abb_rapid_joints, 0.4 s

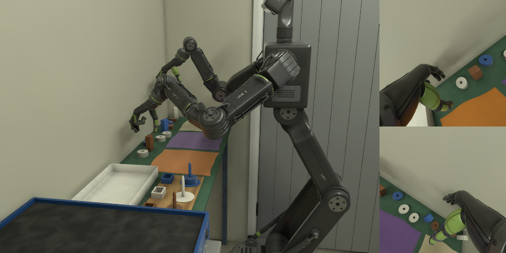R joints 53 10 -15 103 15 -115 18, 552 -174 257, 0 0 -100, 100 0 0, 96, tips 15 -12 123, 21 106 124, 4 106 125, -13 107 122, -28 104 102. L joints 51 33 -45 98 35 -83 38, 574 173 131, 0 0 -100, -100 8 0, 64, tips 14 -7 125, 24 -86 125, 6 -87 125, -10 -40 66, -21 -39 60. Torso joints 477. Base. Camera 135 1478 532, 18 -94 -28, -98 -18 -2
T_ROB_R: MoveAbsJ [52.8,10.1,-14.8,103.2,14.8,-115.4,18.3], vmax, fine, tool0;
T_ROB_R: g_MoveTo 96.0;
T_ROB_R: Set_thumb [14.9,-12.0,123.1];
T_ROB_R: Set_index [21.1,105.6,124.2];
T_ROB_R: Set_middle [3.9,106.3,125.3];
T_ROB_R: Set_ring [-12.5,106.7,121.6];
T_ROB_R: Set_little [-28.2,104.3,102.2];
T_ROB_L: MoveAbsJ [51.4,33.2,-45.0,97.9,35.5,-83.1,38.1], vmax, fine, tool0;
T_ROB_L: g_MoveTo 64.0;
T_ROB_L: Set_thumb [14.5,-7.2,124.5];
T_ROB_L: Set_index [23.9,-86.0,125.4];
T_ROB_L: Set_middle [6.3,-86.6,125.3];
T_ROB_L: Set_ring [-9.7,-40.0,66.2];
T_ROB_L: Set_little [-21.5,-38.7,59.6];
Set_torso [477.4];
Set_base [0.0,0.0,0.0];

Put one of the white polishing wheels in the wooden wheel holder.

T_ROB_R: MoveAbsJ [52.8,10.1,-14.8,103.3,14.8,-115.6,18.3], vmax, fine, tool0;
T_ROB_L: MoveAbsJ [51.3,26.3,-49.5,85.7,31.1,-74.3,37.5], vmax, fine, tool0;
T_ROB_L: Set_thumb [14.6,-7.3,124.5];
T_ROB_L: Set_index [23.8,-86.9,125.4];
T_ROB_L: Set_middle [6.2,-87.1,125.2];
T_ROB_L: Set_ring [-9.8,-39.9,65.4];
T_ROB_L: Set_little [-21.3,-38.6,59.5];
Set_base [0.0,-0.1,0.0];
